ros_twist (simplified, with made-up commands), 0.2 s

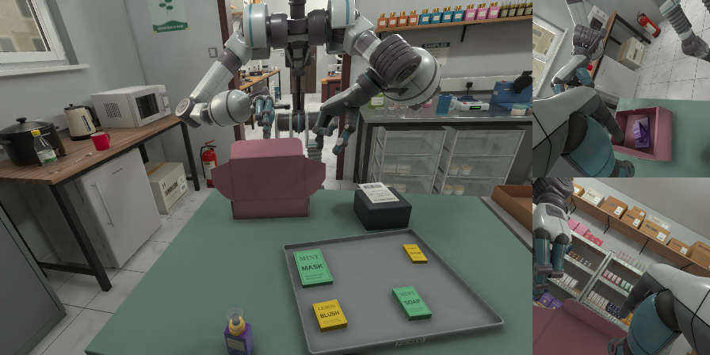R 656 -105 253, 76 5 -65, 65 5 76, 20, tips 21 30 153, 22 87 155, 9 54 92. L 716 76 228, 30 -29 -91, 69 72 -1, 20, tips 21 -30 154, 23 -86 155, 9 -55 93. Base. Camera 1409 -10 479, -89 -12 -45, -10 99 -7

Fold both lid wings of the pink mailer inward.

right_twist: {linear: {x: -0.005, y: 0.000, z: 0.007}, angular: {x: -0.02, y: 0.01, z: 0.04}}
right_gripper: {position: 0.020}
right_thumb: {thumb_x: 0.000, thumb_y: 0.000, thumb_z: 0.000}
right_index: {index_x: 0.000, index_y: 0.000, index_z: 0.000}
right_middle: {middle_x: 0.000, middle_y: 0.000, middle_z: 0.000}
left_twist: {linear: {x: 0.000, y: 0.000, z: 0.000}, angular: {x: 0.00, y: 0.00, z: 0.00}}
left_gripper: {position: 0.020}
left_thumb: {thumb_x: 0.000, thumb_y: 0.000, thumb_z: 0.000}
left_index: {index_x: 0.000, index_y: 0.000, index_z: 0.000}
left_middle: {middle_x: 0.000, middle_y: 0.000, middle_z: 0.000}
cmd_vel: {linear: {x: 0.000, y: 0.000}, angular: {z: 0.00}}
